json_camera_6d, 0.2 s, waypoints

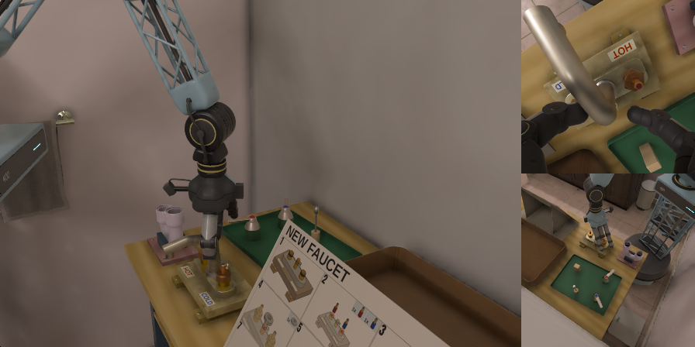R -103 158 1058, -2 91 41, 6 -41 91, 46, tips 0 -35 162, 30 124 158, 0 34 164, -30 123 159. Camera 1453, -1 -93 -36
{"arm": {"position": [-0.103, 0.158, 1.058], "rotation": [-0.998, -0.040, 0.050, 0.062, -0.413, 0.909], "gripper": 0.046, "thumb": [0.000, -0.035, 0.162], "index": [0.030, 0.124, 0.158], "middle": [0.000, 0.034, 0.164], "ring": [-0.030, 0.123, 0.159]}}

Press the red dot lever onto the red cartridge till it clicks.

{"arm": {"position": [-0.103, 0.158, 1.058], "rotation": [-0.998, -0.039, 0.050, 0.062, -0.413, 0.909], "gripper": 0.133, "thumb": [0.000, -0.083, 0.179], "index": [0.030, 0.125, 0.157], "middle": [0.000, 0.084, 0.179], "ring": [-0.030, 0.125, 0.157]}}
